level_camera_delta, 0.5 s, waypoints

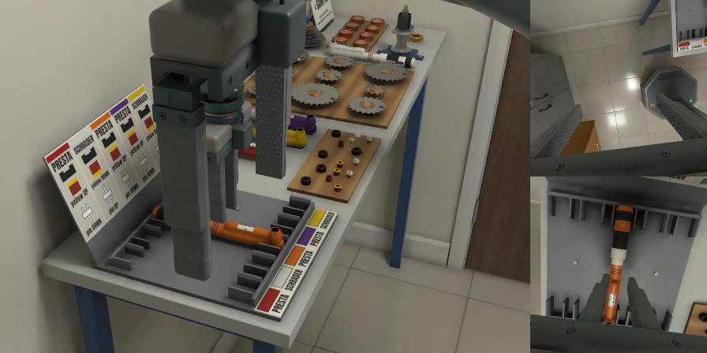R -62 629 916, 0 100 0, 37 0 93, 31. L -20 290 425, 0 100 0, 38 0 92, 128. Base. Camera 1542, 0 53 85, 100 -1 0

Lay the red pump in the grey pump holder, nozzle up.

R507480709500502500500 L500500501500500500500 B500500500
